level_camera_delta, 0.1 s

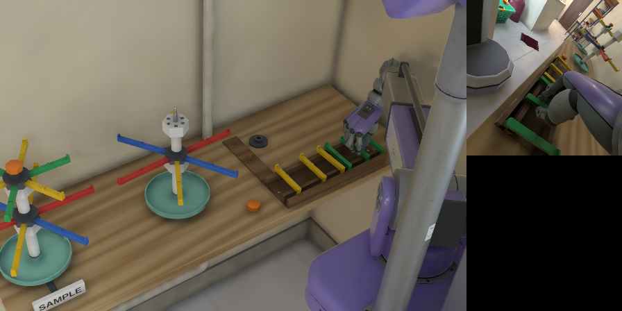R 395 1253 1452, 0 100 0, -77 0 -64, 8, tips 15 36 122, 24 59 122, 6 59 123, -9 31 78, -18 32 70. Base. Camera 1297, 2 66 75, 100 -3 0

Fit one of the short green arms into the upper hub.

R496474499500501500492t503522490i498489496m499489494r500499497l502499496 B500500500
